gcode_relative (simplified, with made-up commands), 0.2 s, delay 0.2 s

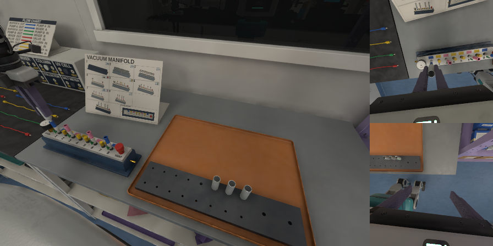R 307 -316 405, 0 0 -100, 0 -100 0, 128. L 314 694 185, 0 0 -100, 14 -99 0, 21. Base. Head 27 42. Camera 145 38 535, 66 34 -67, 45 -89 0

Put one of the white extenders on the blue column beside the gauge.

T2 G91 G1 X-0.1 Y0.1 Z-6.4 A0.0 B0.0 C0.0 S0.0
